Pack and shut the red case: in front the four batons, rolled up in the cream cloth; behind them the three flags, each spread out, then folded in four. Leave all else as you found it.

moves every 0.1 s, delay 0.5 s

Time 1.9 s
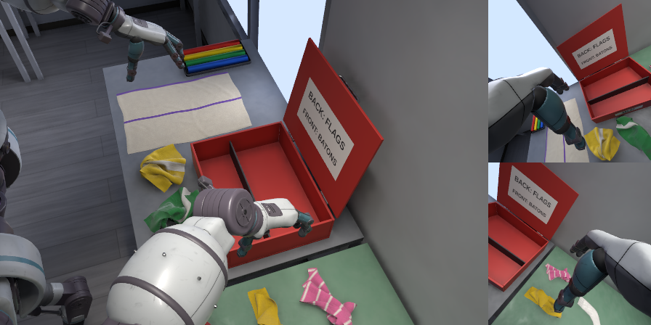C551 R518710366500600501590499544119t521486652i530630654m506630655e439641253 L440688484500600500410500456119t521513652i530370654m506370654e306624510

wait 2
B500502500
B500505499
B499508499
B499511499
B498514499
B499516498
B498518497
B498520497
B498523497
B498525497
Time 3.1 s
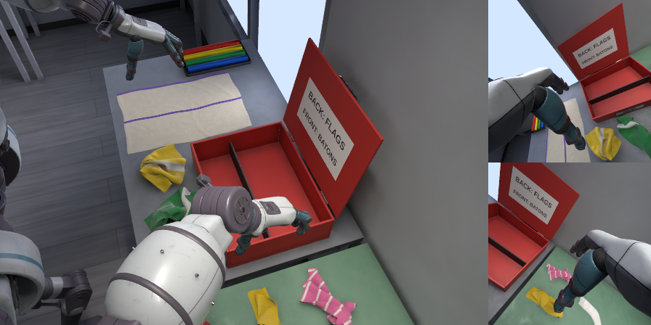C551 R516710368500600501590499543119t521486652i530630654m506630655e436641257 L438688486500600500410500456119t521513652i530370654m506370654e304624514

B498527497
B497529497
B497532496
B497534496
B497535496
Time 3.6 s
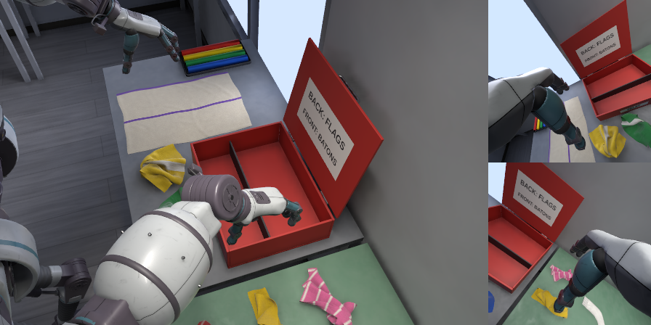C551 R511710375500600501591499543119t521486652i530630654m506630655e430641265 L434688493500600500410500457119t521513652i530370654m506370654e301624523

B497536496
B497538495
B497539495
B496540495
B496541495
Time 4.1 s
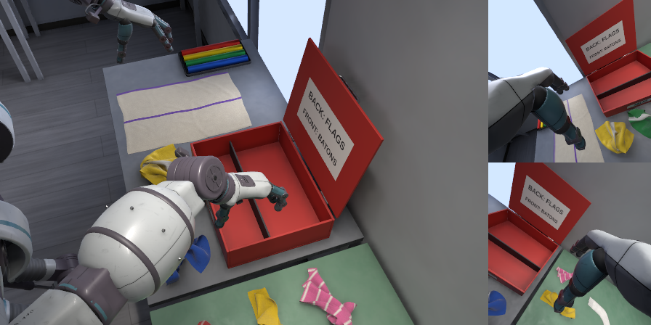C551 R503710386500600501591499541119t521486652i530630654m506630655e420641277 L428688506500600500409500458119t521513652i530370654m506370654e294624537

B496542495
B496543495
B496544495
B496544494
B496544494
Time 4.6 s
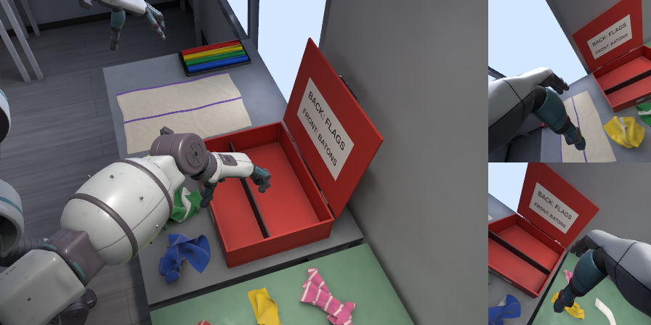C551 R493710400500600501592499540119t521486652i530630654m506630655e408641292 L420688521500600500409500460119t521513652i530370654m506370654e287624555

B496544495
B496544495
B497543495
B497543494
B496542495
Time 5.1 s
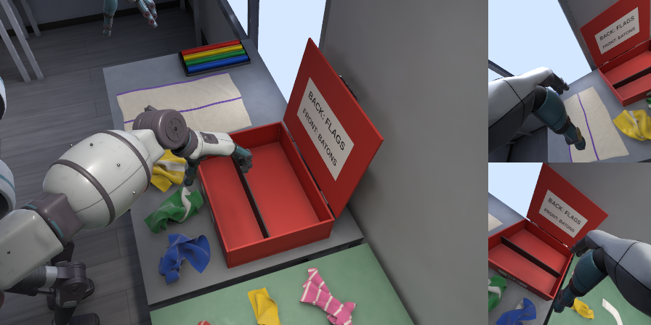C551 R482710416500600501592499538119t521486652i530630654m506630655e396641310 L412688538500600500408500461119t521513652i530370654m506370654e279624574

B496542495
B496540495
B497539495
B497538495
B497537496
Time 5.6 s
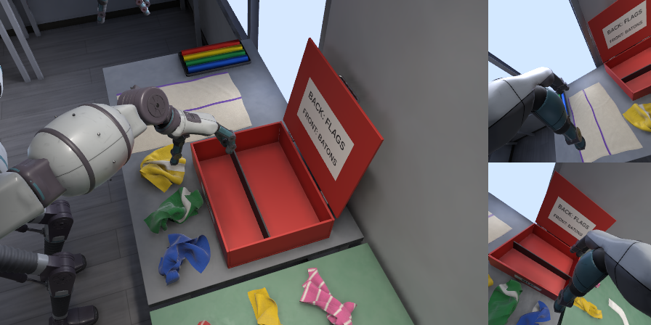C551 R472710432500600501593499536119t521486652i530630654m506630655e383641327 L404688555500600500407500463119t521513652i530370654m506370654e272624594

B497536496
B497534496
B497532496
B497529496
B497527497
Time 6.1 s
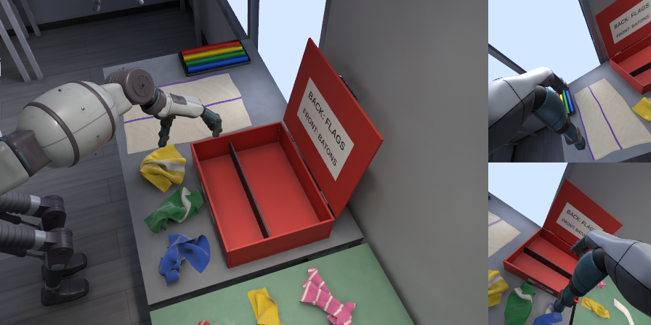C551 R463710446500600501594499535119t521486652i530630654m506630655e373641343 L396688571500600500406500465119t521513652i530370654m506370654e266624612

B498525497
B498524497
B498521497
B498519498
B498516498
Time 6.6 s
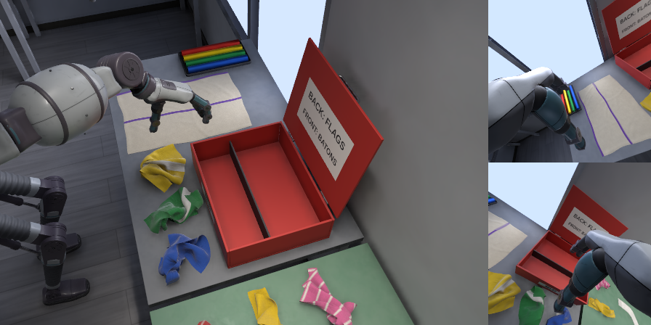C551 R455710459500600500594499534119t521486652i530630654m506630655e364641356 L391688584500600500406500466119t521513652i530370654m506370654e261624626

B499514498
B499511498
B499508499
B499505500
B500503500
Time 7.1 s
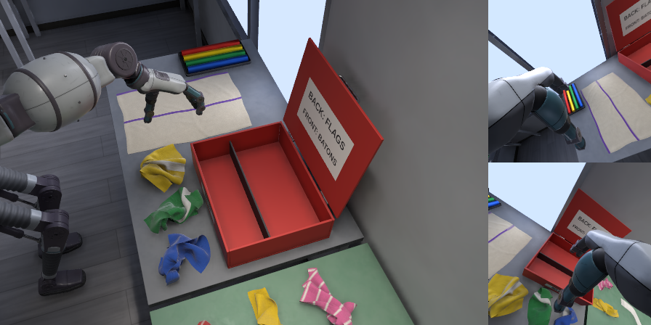C551 R451710467500600500594499533119t521486652i530630654m506630655e359641365 L387688593500600500406500467119t521513652i530370654m506370654e257624635

hold
hold
hold
hold
hold
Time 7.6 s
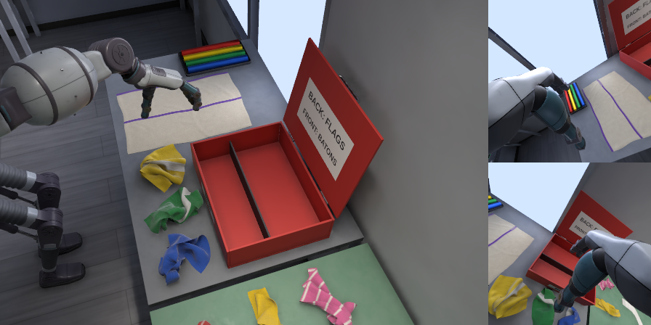C551 R449710470500600500595499532119t521486652i530630654m506630655e357641368 L385688596500600500406500467119t521513652i530370654m506370654e256624639

hold
L500500501
L499500502
L498499504500499500500
L497498506
L495498509499498499500
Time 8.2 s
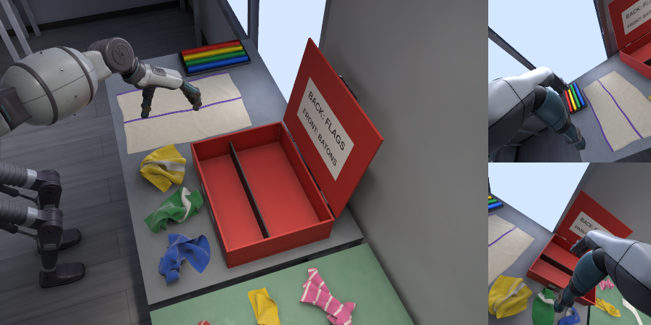C551 R449710470500600501595499532119t521486652i530630654m506630655e357641368 L385688596500600500406500467119t521513652i530370654m506370654e256624639

L494498511499498499500e489503502
L493497513499497499500e487502500
L492496514500497499500e486503500
L491497516499496499500e485507503
L490496518499496499500e483508504
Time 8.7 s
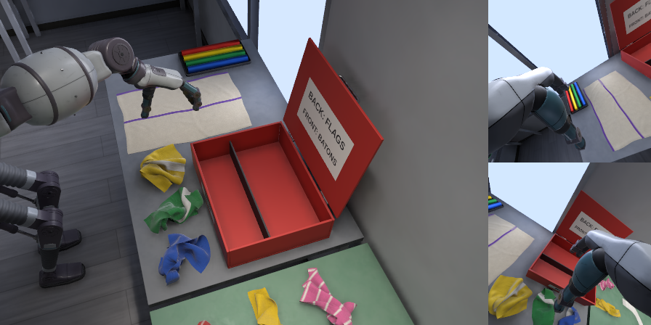C551 R449710470500600501595499532119t521486652i530630654m506630655e357641368 L384687598501600499406501466119t521513652i530370654m506370654e254626640

L489497520499496499500e482508504
L487498520499496498500e480510504
L486498521498496498500e479512505
L485498521498496499500e479513505
L485499522497495499500e479515506
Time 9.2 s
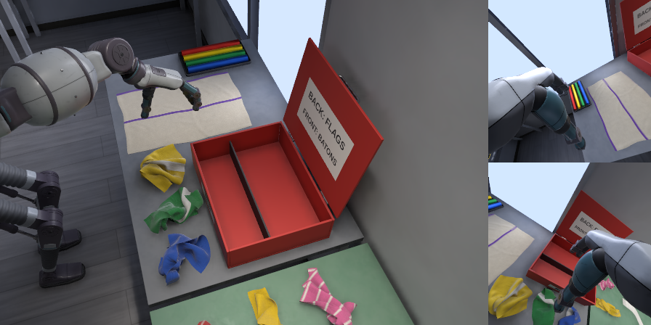C551 R449710470500600501595499532119t521486652i530630654m506630655e357641368 L380686606503600497408502460119t521513652i530370654m506370654e247629641

L485500522497495498500e479517506
L484501522497495498500e478519506
L483503521497496499500e479519506
L483504521496496499500e479521506
L484505520496496498500e480523507
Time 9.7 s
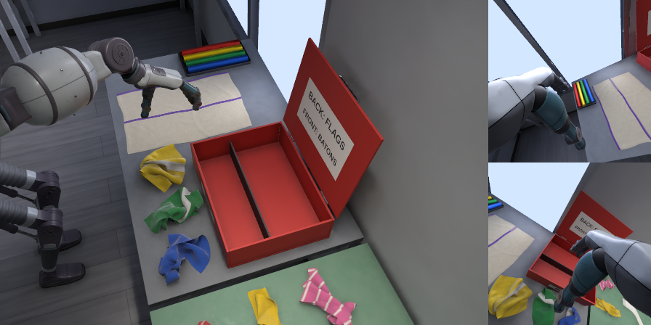C551 R449710470500600501595499532119t521486652i530630654m506630655e357641368 L374685616506600494411503454119t521513652i530370654m506370654e236635644

L485507519496497498500e481525507
L485508517495497499500e483526508
L486510515495497499500e485527508
L488511513495498499500e487527508
L489512511495499499500e489529509
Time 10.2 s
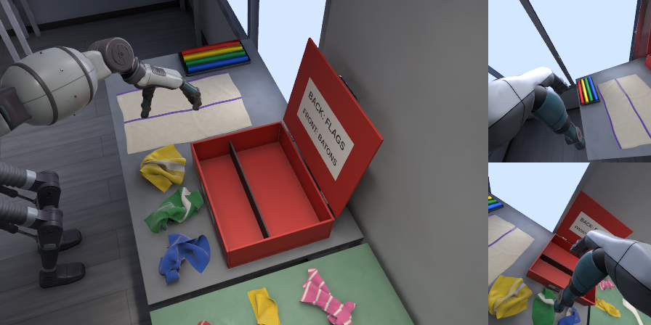C551 R449710470500600501595499532119t521486652i530630654m506630655e357641368 L366686627511599488415502447119t521513652i530370654m506370654e225646648

L491513510495499499500e491530509
L493514508494499499500e494532510
L495516507494500499500e497531509
L498516506494500499500e500532510
L502517507494499500500e504534512
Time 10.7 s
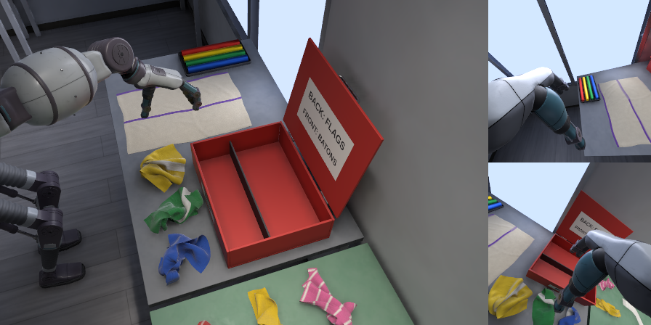C551 R449710470500600501595499532119t521486652i530630654m506630655e357641368 L359691634514597479417500444119t521513652i530370654m506370654e218661652

L506519509493498500500e510538514
L511522513493496501500e515539515
L517525518492495501500e523542516
L523529523491492503500e530543517
L528531525492491504500e536541517
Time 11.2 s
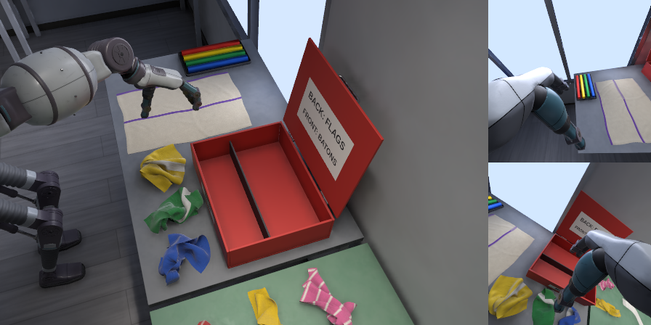C551 R449710470500600501595499532119t521486652i530630654m506630655e357641368 L357698637517594469418496443119t521513652i530370654m506370654e216678657

L531535525493489506500e540539515
L534536523493489506500e543536513
L536537520494488507500e545530511
L538537517496489508500e548526508
L540537514497488509500e550523507
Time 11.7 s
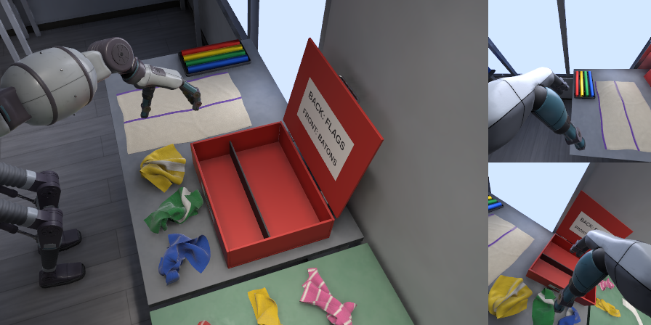C551 R449710470500600501595499532119t521486652i530630654m506630655e357641368 L366711646518589457425484436119t521513652i530370654m506370654e228698665

L542536511498489509500e553521504
L539535507500489509500e548517502
L538530504501490508500e548512500
L537530501502490508500e548512498
L536524499503491508500e549508496
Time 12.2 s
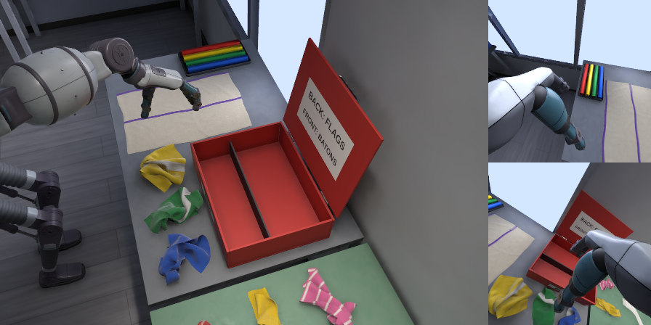C551 R449710470501600500595499532119t521486652i530630654m506630655e356640368 L384728655515586451440468426119t521514652i530370654m506370654e251712670

L535523497505491508500e547503495
L534521496506492508500e544499494
L533517495506492507500e544499492
L530513495507492506500e542497491
L528511495507493506500e540497490
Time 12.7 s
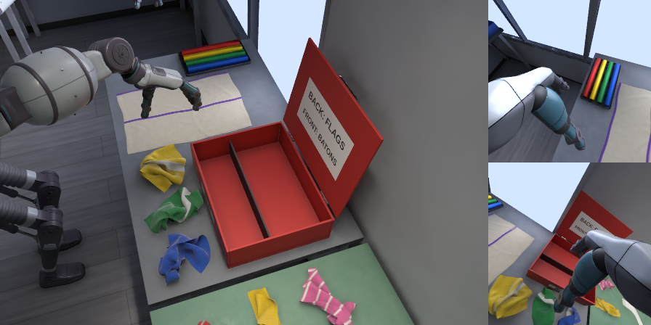C551 R449710470501600500595499532119t521486652i530630654m506630655e357641368 L403744657511588453459461418119t521514652i530370654m506370654e275719670

L526508495508493505500e537494490
L525505495508493505500e536493489
L523503495509494504500e533491489
L521501495508495504500e530491489
L518500496508495503500e525491490
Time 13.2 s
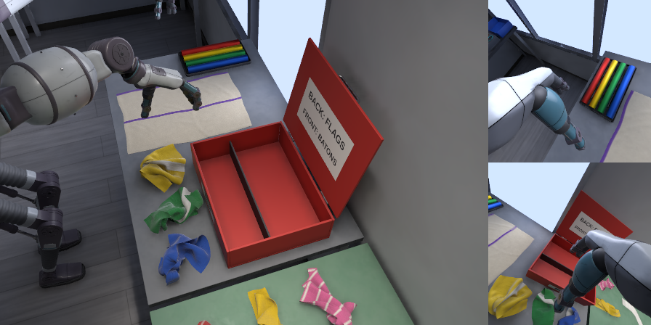C551 R449710470500600500595499532119t521486652i530630654m506630655e357641368 L419752656505593463476465410119t521514652i530370654m506370654e297718666

L517499497508495502500e524492490
L515497497508495502500e522492490
L513497497507495502500e521492490
L512495497506496501500e516491492
L510497498505497501500
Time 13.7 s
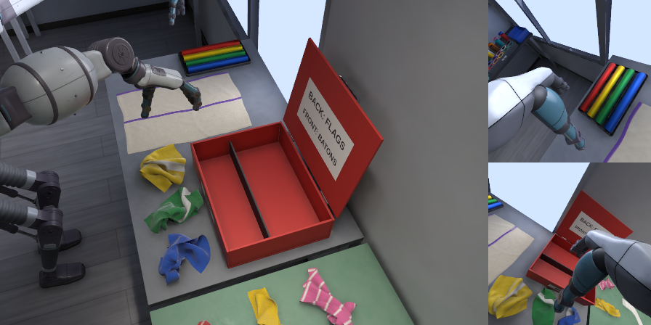C551 R449710470500600500595500532119t521486652i530630654m506630655e357641368 L430754654501597476488476404119t521514652i530370654m506370654e313714660

L508497498505498501500
L506497499504498500500
L505498499503498500500
L503498499
hold
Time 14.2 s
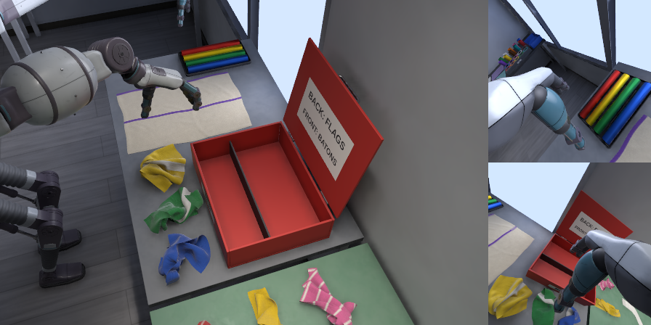C551 R449711470500600500595500532119t521486652i530630654m506630655e357641368 L436752653500599487496487401119t521514652i530370654m506370654e323710656

L500499500
hold
hold
hold
L505503504500499500500t500498501i500502501m500503500
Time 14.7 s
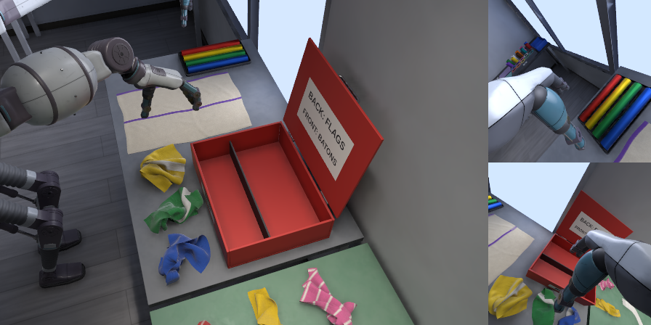C551 R449710470500600500595499532119t521486652i530630654m506630655e357641368 L438751653500600491498491400119t521514652i530370654m506370654e326709654

L510505508500497500500t500494501i500506501m500506500e508497495
L513507509499497500500t500491501i500509501m500509500
L513507509499497500500t500490501i500510500m500510500
L512508509500497500500t500490500i500509500m500511500
L512508510500496500500t500490500i500509500m500511500
L512508509500496499500t500490500i500510500m500511500
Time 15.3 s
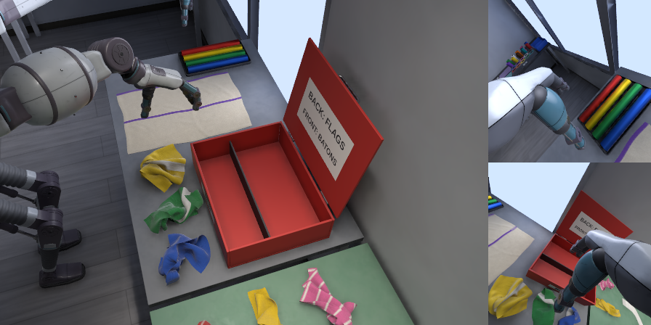C551 R449710470500600501595499532119t521486652i530630654m506630655e357641368 L440752655500600491500491400117t522511653i530374655m506373654e327709653

L511509509499497499500t500489500i500511500m500511500
L510510508500497499500t500489500i500511500m500511500
L510511507500497500500t500490500i500511500m500511500
L510512507500496500500t500491500i500510500m500511500
L510512507499497500500t500491500i500510500m500511500
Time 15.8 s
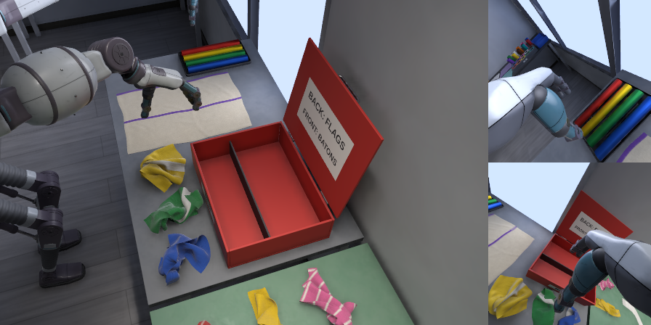C551 R449710470500600500595499532119t521486652i530630654m506630655e357641368 L446756659500599489506489401084t522495653i530390655m506390654e333710649

L509512507499497499500t500491500i500506500m500505500
L509512507500497499500t500491500i500506500m500505500
L508513506500496500500t500499500m500502500
L508514506500496500500t501491498i500510498m500507499
L507515506500497500500t500499500i500502500m500502500
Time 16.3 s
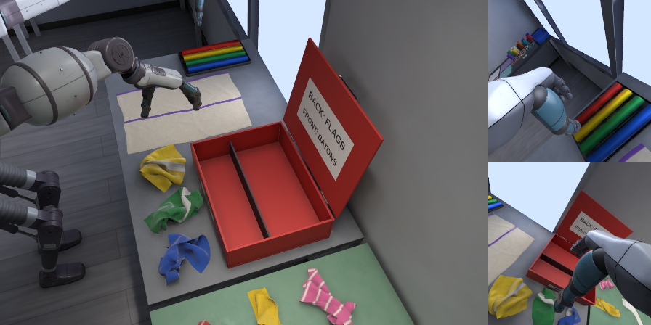C551 R449710470500600500595499532119t521486652i530630654m506630655e357641368 L452761663501599488511488401051t522479653i530407655m506408655e339712645

L507515505500497499500t500495499i500503499
L506515504499497499500t499501501i500497501e507503493
L505515504499496499500
L505515503500497500500
L504517503500497500500
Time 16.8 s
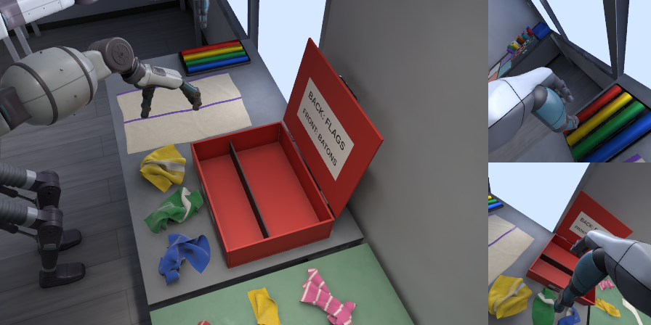C551 R449710470500600500595499532119t521486652i530630654m506630655e357641368 L456768666502599487517487402032t522469653i530417654m506415654e344715640

L504516503500497500500
L503516503499496500500
L502517502499496500500
L502517502
L502517501500497499500
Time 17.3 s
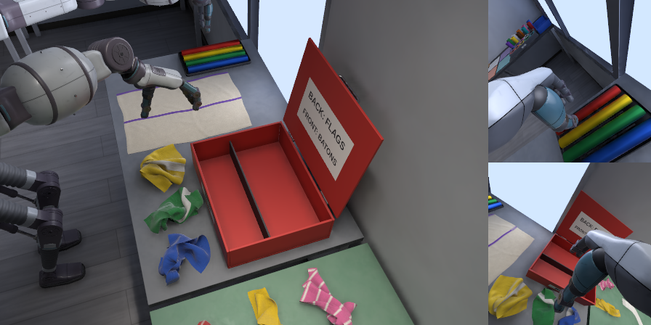C551 R449710470500600500595499532119t521486652i530630654m506630655e357641368 L458776668503599486522485404035t521470654i530414655m506414654e348717636

L502516501500497499500
L500517501499496500500
L500516501499497500500
L500510500
L500504500
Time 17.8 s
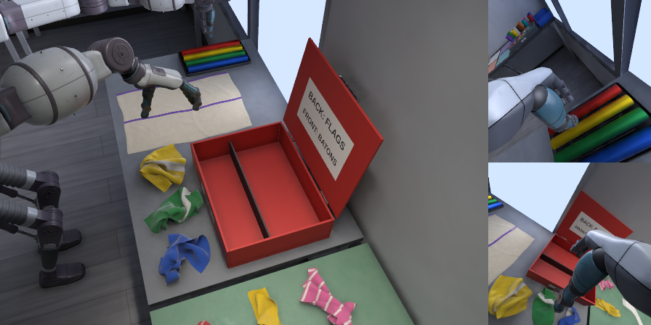C551 R449710470500600500595499532119t521486652i530630654m506630655e357641368 L460784669505599485528484405035t521470654i530414655m506414654e351721632

hold
hold
hold
L500508502501499500500t500497500i500503500m500503500
L500516505502499501500t500495499i500503499m500501500
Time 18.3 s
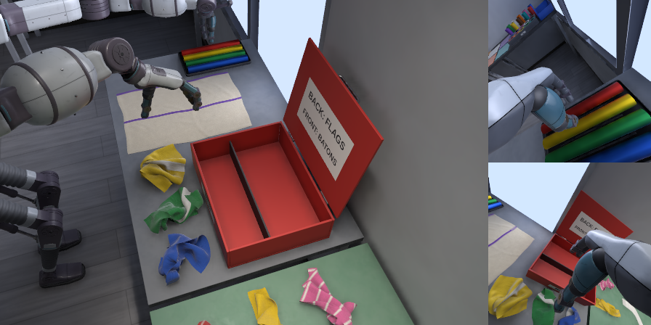C551 R449710470500600500595499532119t521486652i530630654m506630655e357641368 L460790669506599484532483407035t521470654i530414655m506414654e352724630

L500521506502500501500t500497500i500502500m500501500
L500519507502500501500t500499500m500502500e504505494
L500516504502500500500m500502500e502503497
L500512502
L500509500
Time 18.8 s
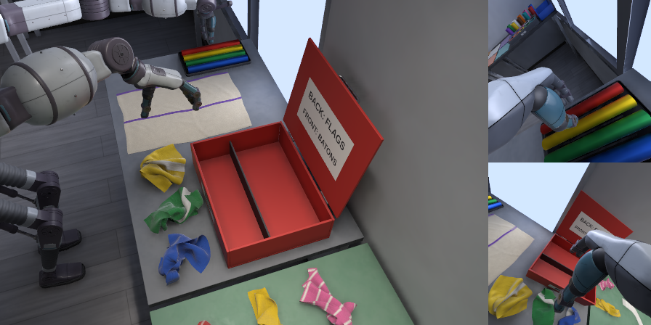C551 R449710470500600501595499532119t521486652i530630654m506630655e357641368 L460793670505599485532484407031t521468653i530417655m506416654e353725629

L500509500
hold
L500503500
hold
hold
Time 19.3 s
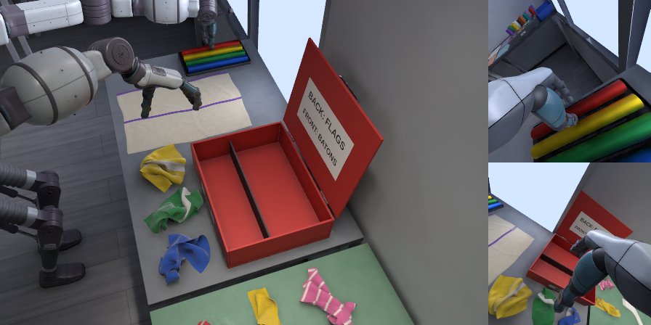C551 R449710470500600501595499532119t521486652i530630654m506630655e357641368 L460801672505599487532486406029t521467653i530417655m506417654e354728627

hold
L500502500
hold
L500503500m499499501
Lt500498500i500503500m500500501
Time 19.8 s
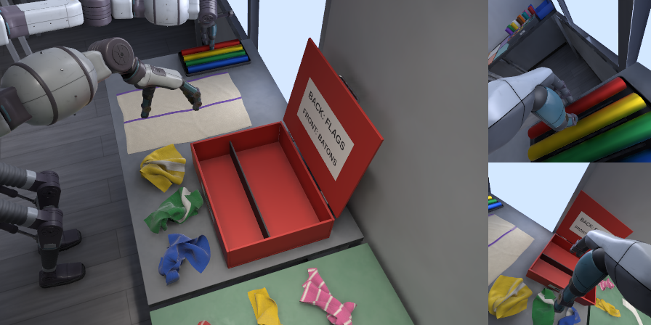C551 R449710470500600501595499532119t521486652i530630654m506630655e357641368 L460802672505599487532486406029t521467653i530417655m506418654e355729627

Lt500495500i500506500m500504501
Lt500499500i500506500
Lt500498499i500502499m500499500
Lt500493498i500503498m500499499
Lt501491498i500503499
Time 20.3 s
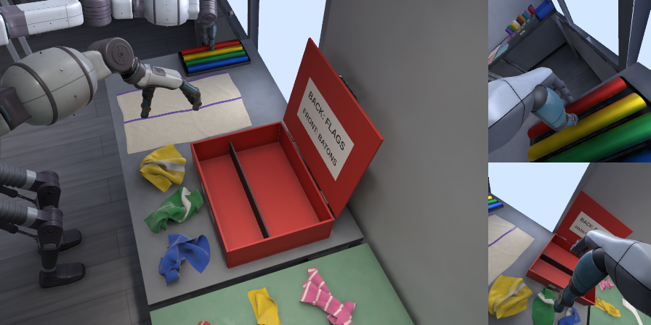C551 R449710470500600501595499532119t521486652i530630654m506630655e357641368 L460802672505599487532487406028t521467653i530418655m506419654e355729626

hold
Lt500493499m500501500
L500502500t500494499
hold
hold
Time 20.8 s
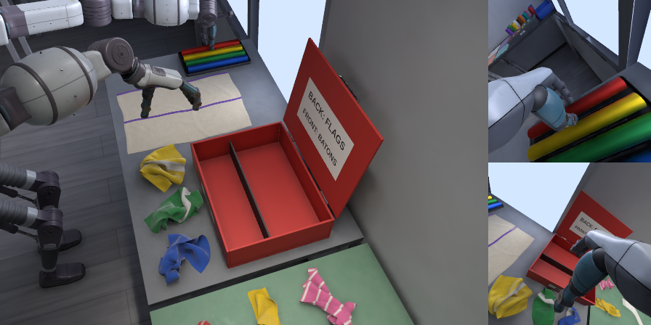C551 R449710470500600501595499532119t521486652i530630654m506630655e357641368 L460802672505599487532487406025t521465653i530420654m506419654e355729626

L500499500
L500496500
L500494500
L500491500i500505499m500502500
L500487500
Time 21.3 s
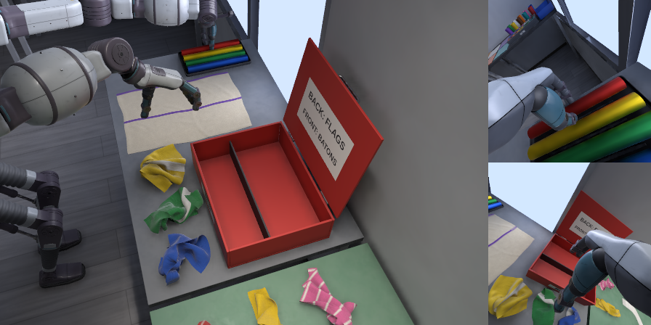C551 R449710470500600501595499532119t521486652i530630654m506630655e357641368 L460802672505599487532486406025t521465653i530420655m506419654e355729627

L500481500t500497499
L500478500t500497499i500502499m500501500
L500479500t500503501i500499501m500500501
L500487500t500501502i500502501m500503501
Lt500500502m500504501
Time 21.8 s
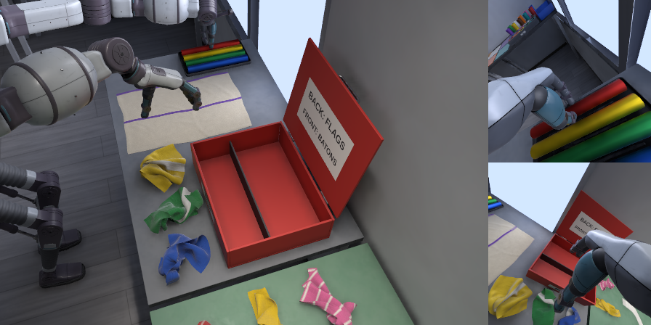C551 R449710470500600501595499532119t521486652i530630654m506630655e357641368 L460799672505599487532486406016t522460652i530424654m506421654e354727628

Lt500496501i500506500m500505500
Lt500494500i500506500m500506500
Lt500493500i500506500m500506500
Lt500494500i500506500m500506500
Lt500494499m500506499
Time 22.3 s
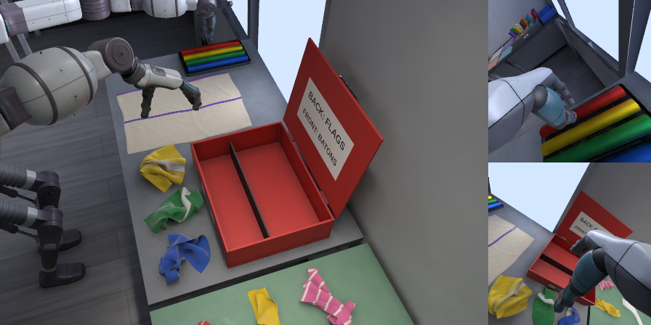C551 R449710470500600501595499532119t521486652i530630654m506630655e357641368 L460791672505599487532486406014t522460654i530426655m506424655e353724630

L500501500501500500500t500503499i500495499m500497499
L500504500503500501500t500508500i500493499m500492500
L500506499504500502500t500511500i500485501m500488500
L501507499505500502500t500512500i500487500m500489500
L501507499505500502500t500512500i500488500m500489500
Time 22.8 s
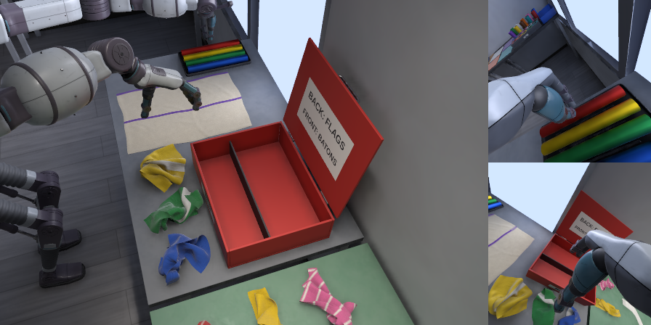C551 R449710470500600501595499532119t521486652i530630654m506630655e357641368 L460791672505599487532486406000t522451654i530434655m506433655e353724630

L500507499505500502500
L500507499505500502500
L500507500506500502500
L500507500506500502500
L500507499505500502500
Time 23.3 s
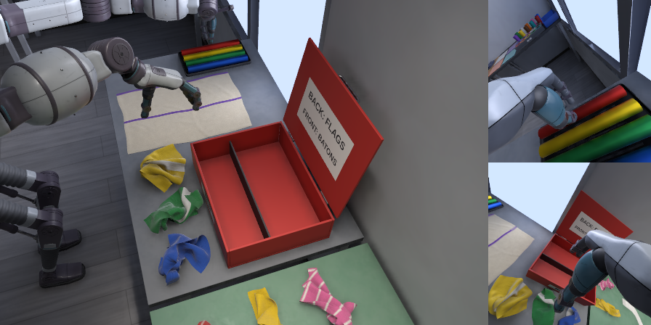C551 R449710470500600500595499532119t521486652i530630654m506630655e357641368 L460793672502600494532493406027t522465653i530418655m506418654e355725628

L500507499505500501500
L500507499505500501500
L500507500504500501500
L501506500502500501500
L500506500
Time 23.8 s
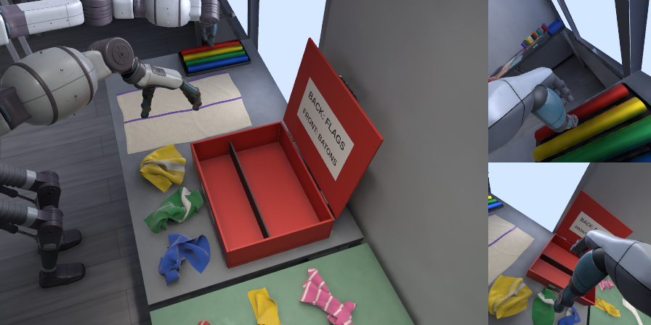C551 R449710470500600500595499532119t521486652i530630654m506630655e357641368 L460797673499600503533503406035t521470653i530414655m506414654e356727625

L500505500
L500506500
L500506500
L500506500
L500506500
